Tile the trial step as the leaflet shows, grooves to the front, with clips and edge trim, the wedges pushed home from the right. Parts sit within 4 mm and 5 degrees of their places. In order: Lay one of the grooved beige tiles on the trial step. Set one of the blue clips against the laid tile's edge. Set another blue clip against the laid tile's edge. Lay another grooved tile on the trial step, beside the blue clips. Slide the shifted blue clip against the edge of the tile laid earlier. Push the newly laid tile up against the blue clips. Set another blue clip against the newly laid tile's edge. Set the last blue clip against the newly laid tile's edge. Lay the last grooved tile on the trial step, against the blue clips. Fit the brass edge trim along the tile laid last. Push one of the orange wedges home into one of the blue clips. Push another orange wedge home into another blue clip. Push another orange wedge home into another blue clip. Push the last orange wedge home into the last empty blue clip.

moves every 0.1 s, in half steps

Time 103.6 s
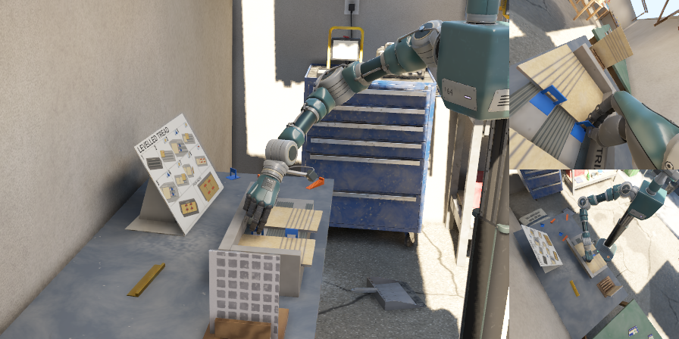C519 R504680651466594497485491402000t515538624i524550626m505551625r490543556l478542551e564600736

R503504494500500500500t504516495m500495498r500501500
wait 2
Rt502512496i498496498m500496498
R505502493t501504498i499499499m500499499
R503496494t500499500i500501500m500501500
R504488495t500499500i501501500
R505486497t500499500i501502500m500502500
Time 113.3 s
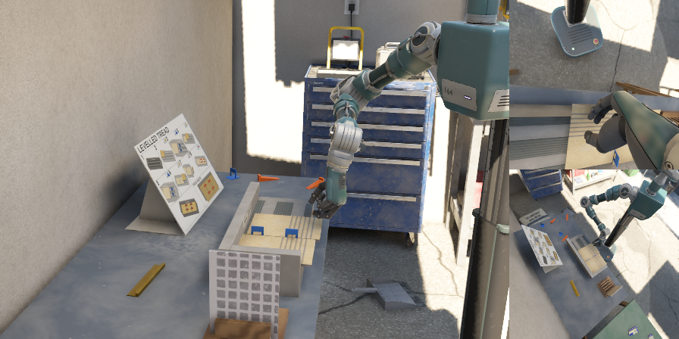C519 R545672672434564539544576451019t515530624i523564625m506564625r490540566l478539560e577609741

R522506490518470517500
R521508493517470518500
R523512492515470519500
R523514492513470520500
R523514492511470521500
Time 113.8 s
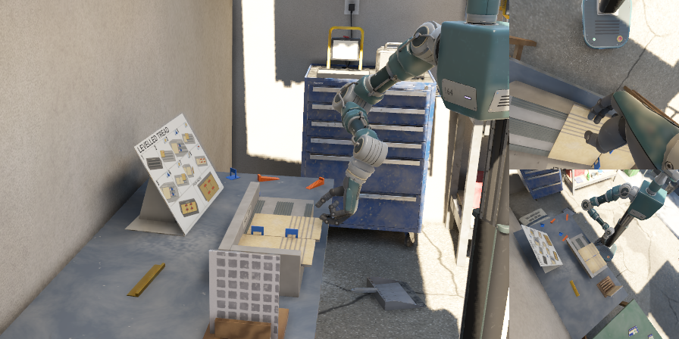C519 R549674669416547527540587473019t515530624i523564625m506564625r490540566l478539560e578613738

R521516493511470521500
R521516493510470522500
R521516493508470523500
R521516493508470523500
R519518494508470523500
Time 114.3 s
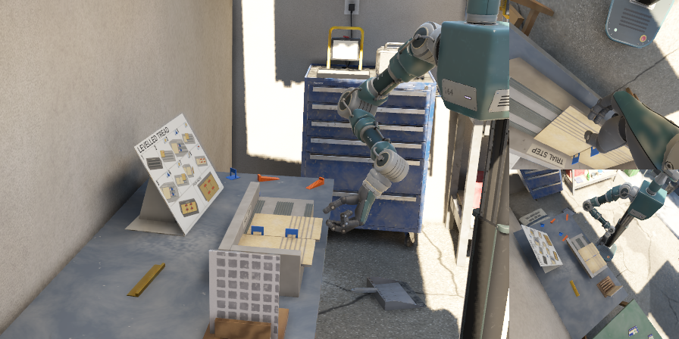C519 R554678666403524502524597492019t515530624i523564625m506564625r490540566l478539560e582616739

R518516495506470524500
R518516495503472523500
R514514497503478519500
R510510497502484512500
R505506497501492506500
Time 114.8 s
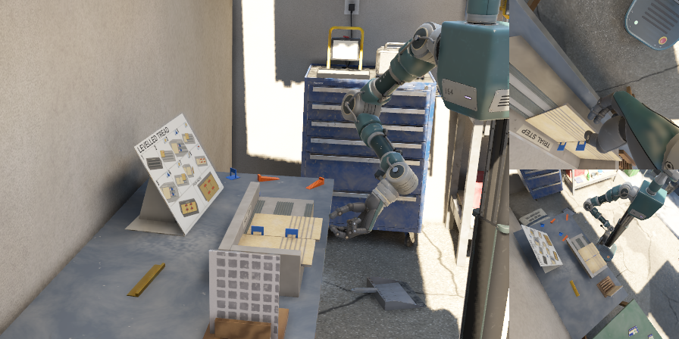C519 R557681665402508483508600499019t515530624i523564625m506564625r490540566l478539560e585617740

R504502498
hold
hold
R496518500
R489534501501498502500
R483538502
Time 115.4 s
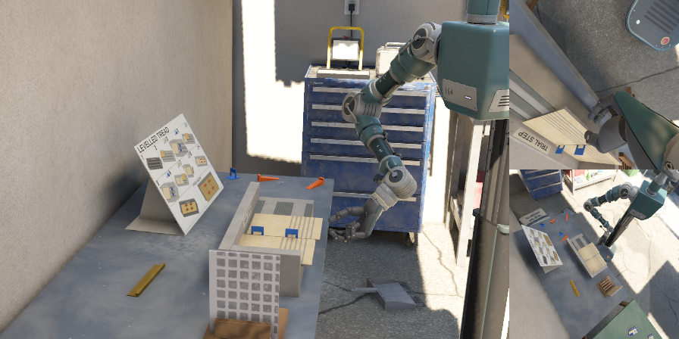C519 R556685665402507482508600499019t515530624i523564625m506564625r490540566l478539560e585618739

R480534504498500501500
R477520503
R479506502
R480500502
R481500499
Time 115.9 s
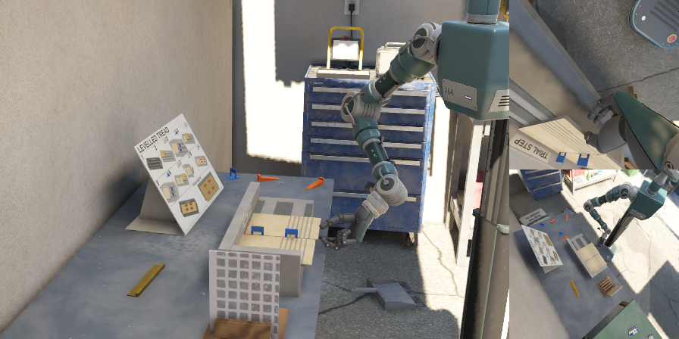C519 R550690666402507482507600498020t514528624i523564625m506564625r490540566l478539560e584618738

R487500498t501501500
hold
Rt501502500
hold
R497498499t501499500i500504500m500504500
R512490496501500497500t501494500i500507500m500507500
R526478493501500493500t501493500
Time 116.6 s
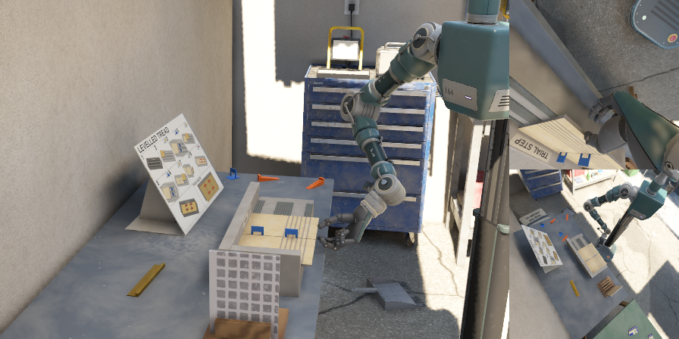C519 R550689666402507482508600498026t515527624i523568625m506568625r490540566l478539560e584618738

R529452495498504483500t500495500
R523432501496510475500
R511442512494518476500
R502466521494526481500
R497480524495532482500
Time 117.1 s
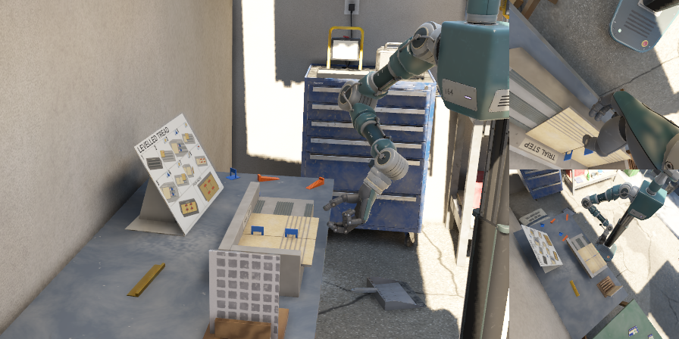C519 R555678668403524491525597493034t516522624i523571625m506571625r490540566l478539560e583611744

R495486525495534482500
R495486528494534485500
R491486530492534486500
R491486530491534487500
R489488531491534487500
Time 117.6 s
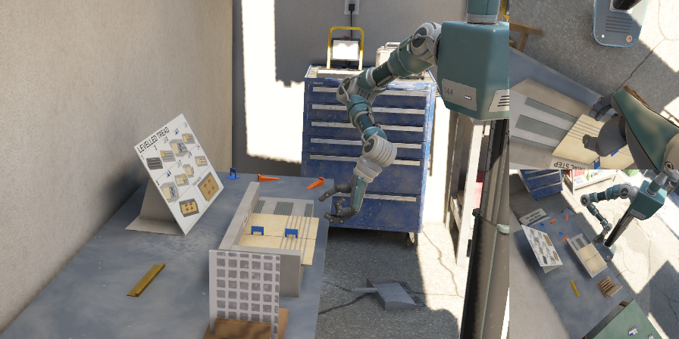C519 R552674678411540521535590475034t515522624i523571625m506571625r490540566l478539560e582607747

R490488533490534485500
R489486533488534486500
R489488533489534488500
R486490533487534489500
R485492535487532489500
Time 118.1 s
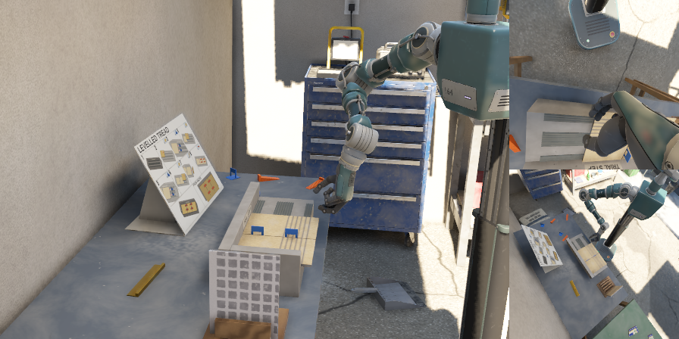C519 R549672688427554541535582454034t515522624i523571625m506571625r490540566l478539560e582599752

R483492536486532491500
R482496537486534491500
R482498539485534492500
R481498540483534493500
R481500540484534495500
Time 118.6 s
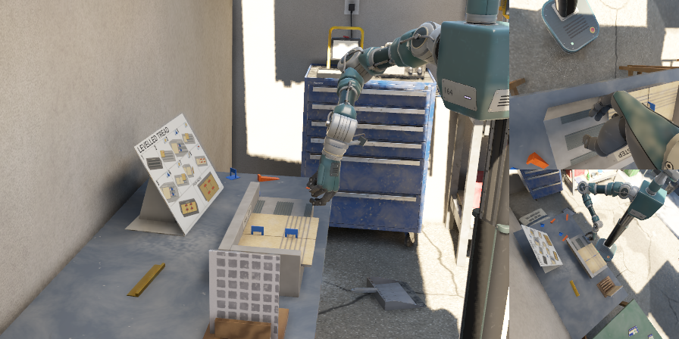C519 R545672699447566553524571434034t515522624i523571625m506571625r490540566l478539560e584588759

R479500541484532495500
R477500542484532495500
R478500544483534498500
R478500544482534501500
R476500545482532501500
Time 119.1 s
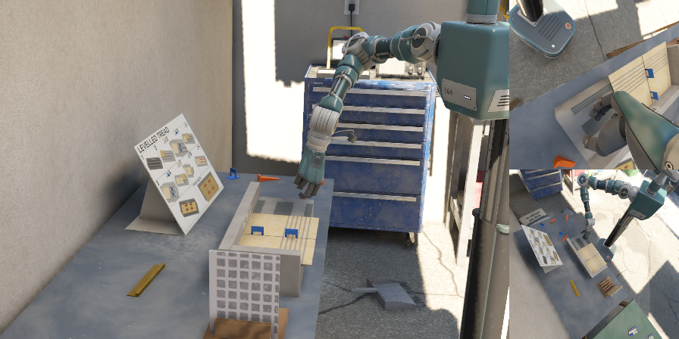C519 R539673711466577555502559419034t515522624i523571625m506571625r490540566l478539560e587577763

R475500546482532501500
R474502548483534502500
R474502548484534504500
R474502548484532504500
R472500549484532504500
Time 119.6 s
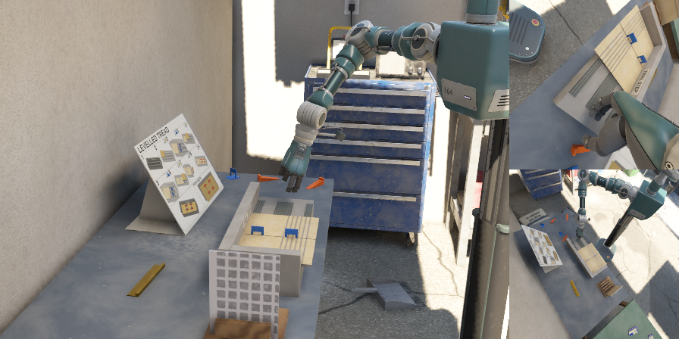C519 R532674724481585549475545414034t515522624i523571625m506571625r490540566l478539560e590569766

R471502552483534507500
R471504552484534509500
R473510551487532509500
R471514552487532509500
R469518553485534510500
